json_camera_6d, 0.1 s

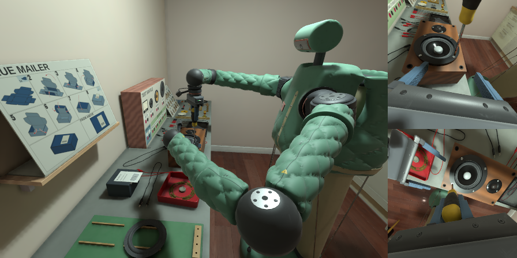R 4 -64 993, 0 92 40, -43 -36 83, 29. L -27 79 973, 29 17 94, 94 15 -32, 110. Base. Camera 1443, 1 -92 -40
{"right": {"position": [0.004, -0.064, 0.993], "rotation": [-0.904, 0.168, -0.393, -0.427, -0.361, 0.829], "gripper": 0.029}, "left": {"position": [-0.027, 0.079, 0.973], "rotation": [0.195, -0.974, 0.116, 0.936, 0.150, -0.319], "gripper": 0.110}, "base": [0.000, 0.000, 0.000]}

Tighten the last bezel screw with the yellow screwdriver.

{"right": {"position": [0.004, -0.057, 0.995], "rotation": [-0.905, 0.167, -0.392, -0.426, -0.361, 0.829], "gripper": 0.019}, "left": {"position": [-0.027, 0.079, 0.973], "rotation": [0.195, -0.974, 0.115, 0.936, 0.150, -0.319], "gripper": 0.110}, "base": [0.000, 0.000, 0.000]}
